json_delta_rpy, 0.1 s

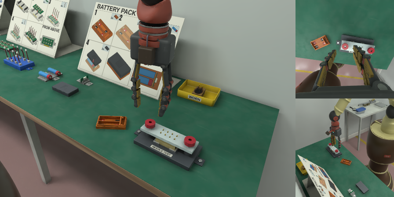R 227 -479 126, 0 -1 -100, -60 -80 0, 59. Base. Camera -232 -329 452, 80 -25 -55, -27 -96 4

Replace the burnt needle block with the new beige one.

{"arm": {"position": {"x": -3.2, "y": 8.4, "z": 14.4}, "grip": 0.61}}
